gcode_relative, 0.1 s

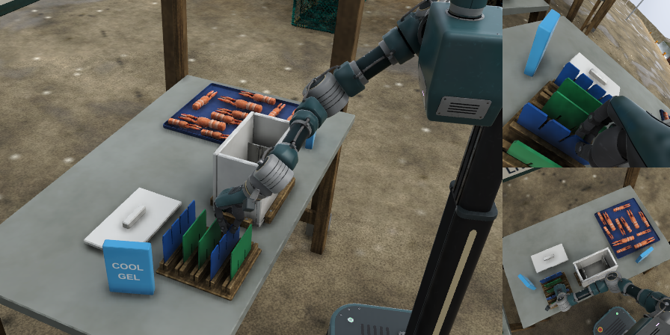R 530 157 124, 0 0 -100, 96 -27 0, 1, tips 15 37 124, 24 52 126, 6 52 126, -10 40 67, -21 39 59. Base. Camera 374 1191 1063, 8 -81 -58, -99 -13 4

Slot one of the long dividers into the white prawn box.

G91 G1 X0.1 Y0.1 Z7.2 A0.0 B0.0 C0.0 S0.6
M100 (thumb) 0.8 5.9 -1.7
M100 (index) -0.8 -2.9 -0.8
M100 (middle) 0.0 -1.7 -0.8
M100 (ring) 0.0 0.0 -1.0
M100 (little) -0.3 1.0 -1.0
